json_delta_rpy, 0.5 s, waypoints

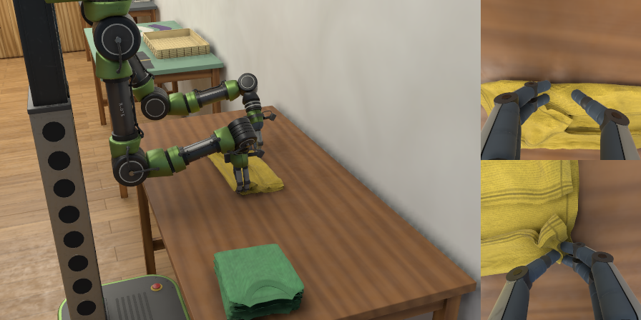R 429 -166 20, 5 0 -100, -4 -100 0, 0, tips 0 -9 145, 12 8 146, -12 7 147. L 565 73 38, 0 0 -100, 0 -100 0, 32, tips 0 25 145, 12 -24 147, -12 -24 147. Base. Camera -49 -1675 876, 27 86 -43, 95 -31 -3

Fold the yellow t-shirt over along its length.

{"right": {"position": {"x": 0.0, "y": -0.2, "z": -1.0}, "thumb": {"thumb_x": 0.0, "thumb_y": 15.4, "thumb_z": -6.9}, "index": {"index_x": 0.0, "index_y": -10.5, "index_z": -4.4}, "middle": {"middle_x": 0.0, "middle_y": -14.9, "middle_z": -6.4}}, "left": {"position": {"x": 0.0, "y": -7.7, "z": 11.0}, "thumb": {"thumb_x": 0.0, "thumb_y": -0.1, "thumb_z": 0.7}, "index": {"index_x": 0.0, "index_y": 0.3, "index_z": 0.0}, "middle": {"middle_x": 0.0, "middle_y": 0.1, "middle_z": -0.5}}, "base": {"forward": 0.1, "left": 0.2, "turn_left": 0.0}}
